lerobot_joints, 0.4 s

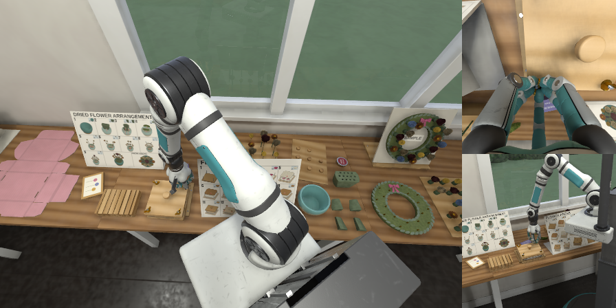R joints -15 45 115 0 20 13, 498 115 78, 0 0 -100, 100 3 0, 12, tips 0 -16 147, 12 -4 147, 7 10 147, -7 11 147, -15 -5 147. Torso joints 807. Base. Camera 4 150 943, 49 -30 -82, -52 -86 0
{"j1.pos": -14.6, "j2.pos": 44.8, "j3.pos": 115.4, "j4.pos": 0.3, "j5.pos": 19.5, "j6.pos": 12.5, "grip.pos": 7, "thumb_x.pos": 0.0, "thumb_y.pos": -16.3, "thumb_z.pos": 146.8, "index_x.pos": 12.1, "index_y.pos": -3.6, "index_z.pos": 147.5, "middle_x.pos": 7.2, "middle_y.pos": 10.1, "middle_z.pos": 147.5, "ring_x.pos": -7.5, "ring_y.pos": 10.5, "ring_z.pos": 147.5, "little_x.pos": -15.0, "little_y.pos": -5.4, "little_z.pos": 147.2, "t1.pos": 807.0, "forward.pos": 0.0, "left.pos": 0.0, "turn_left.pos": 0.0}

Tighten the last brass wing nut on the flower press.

{"j1.pos": -14.4, "j2.pos": 44.9, "j3.pos": 115.1, "j4.pos": -0.1, "j5.pos": 19.7, "j6.pos": 34.2, "grip.pos": 0, "thumb_x.pos": 0.0, "thumb_y.pos": -11.9, "thumb_z.pos": 143.9, "index_x.pos": -0.5, "index_y.pos": 0.2, "index_z.pos": 143.8, "middle_x.pos": 0.4, "middle_y.pos": 0.0, "middle_z.pos": 143.6, "ring_x.pos": 0.0, "ring_y.pos": 0.2, "ring_z.pos": 143.4, "little_x.pos": -7.4, "little_y.pos": -2.9, "little_z.pos": 143.1, "t1.pos": 806.9, "forward.pos": 0.0, "left.pos": 0.0, "turn_left.pos": 0.0}
